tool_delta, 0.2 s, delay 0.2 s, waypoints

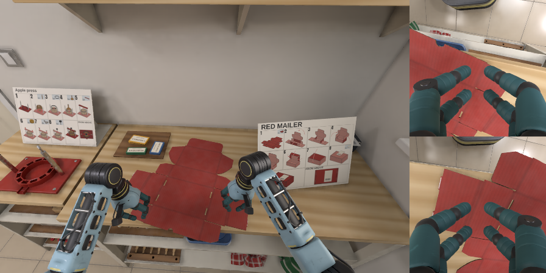R 102 615 316, -17 99 -1, -98 -17 -9, 16, tips 19 -16 131, 19 16 131, -19 16 131, -19 -16 131. L -229 615 287, 17 99 1, -98 17 -9, 16, tips 19 16 131, 19 -16 131, -19 -16 131, -19 16 131. Base. Head -8 42. Camera 705, 0 67 74, 100 0 0

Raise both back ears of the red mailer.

R500501500499500500499t500501500r500500500 L500501500499500501501i500501500m500501500r500499500 B578584388
